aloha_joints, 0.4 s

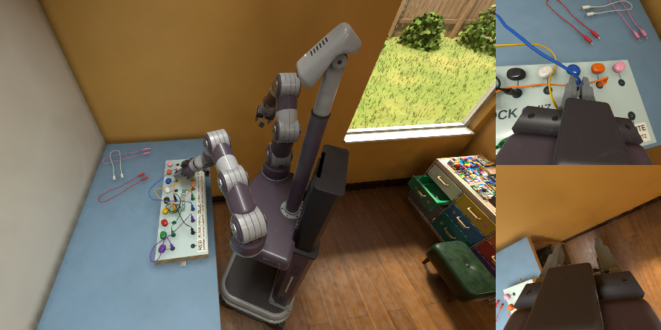R joints 62 -12 29 122 1 7 13, 234 -518 259, 26 -48 -84, -95 -28 -13, 60. L joints -45 62 -3 92 85 -43 -36, 550 -89 94, 76 20 -62, 25 -97 0, 11. Torso joints 669. Base. Camera -55 606 1043, 22 -68 -70, -94 -35 5
[-0.785, 1.086, -0.045, 1.614, 1.478, -0.744, -0.633, 0.12, 1.085, -0.217, 0.515, 2.135, 0.021, 0.128, 0.221, 0.64, 0.669, 0.000, 0.000, 0.000]

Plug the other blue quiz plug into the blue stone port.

[-0.762, 0.993, -0.097, 1.647, 1.716, -0.651, -0.903, 0.00, 1.085, -0.217, 0.515, 2.135, 0.022, 0.128, 0.220, 0.64, 0.669, 0.000, 0.000, 0.000]
